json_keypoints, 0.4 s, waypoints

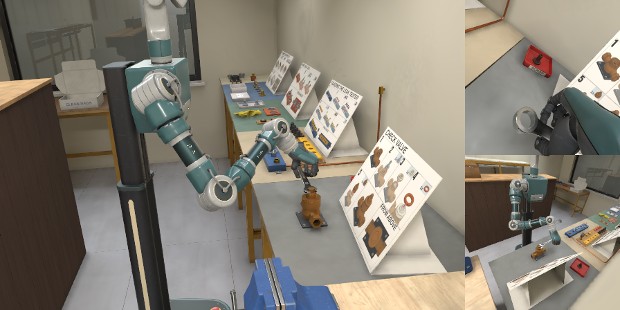R 510 33 71, 1 1 -100, 99 10 1, 0, tips 16 36 105, 21 47 104, 7 44 66, -10 42 59, -22 40 53. Base. Camera 434 -1358 684, -12 93 -34, 99 11 -6
{"arm": {"points": [509.2, 32.4, 191.0, 500.0, 32.1, 70.9, 519.9, 34.1, 71.1], "thumb": [16.1, 36.4, 104.5], "index": [20.7, 46.6, 104.1], "middle": [6.7, 43.9, 65.9], "ring": [-9.8, 42.0, 58.7], "little": [-21.6, 40.4, 53.5]}, "base": [0.0, 0.0, 0.000]}

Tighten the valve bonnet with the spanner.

{"arm": {"points": [550.6, 30.0, 192.2, 540.5, 30.5, 72.2, 560.5, 28.8, 72.2], "thumb": [19.2, 52.5, 97.0], "index": [23.2, 40.4, 99.1], "middle": [6.8, 44.6, 60.9], "ring": [-10.8, 44.0, 55.3], "little": [-21.8, 42.3, 50.3]}, "base": [-0.1, 0.0, 0.000]}
